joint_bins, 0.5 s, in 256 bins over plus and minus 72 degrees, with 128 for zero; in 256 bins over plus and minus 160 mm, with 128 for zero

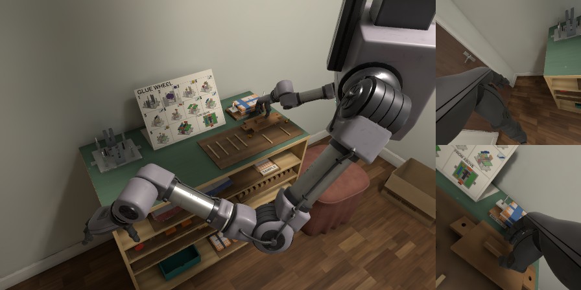R joints -29 36 98 -1 -44 63, 316 -519 68, 0 0 -100, 80 -60 0, 34, tips 15 22 124, 23 71 125, 5 72 125, -13 72 122, -33 73 110. L joints 24 24 90 24 -76 0, 592 424 257, 0 0 -100, -100 0 0, 96, tips 15 12 123, 26 -105 124, 5 -106 125, -16 -106 122, -40 -102 103. Torso joints 608. Base. Camera 216 777 954, 19 -73 -65, -96 -26 1

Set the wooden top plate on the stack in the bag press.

132 123 120 126 133 124 91 128 128 128 128 128 128 128 128 128 128 128 128 128 128 128 128 128 128 128 128 128 255 128 128 128 128 128 128 128 128 128 128 128 128 128 128 128 128 128 128 128
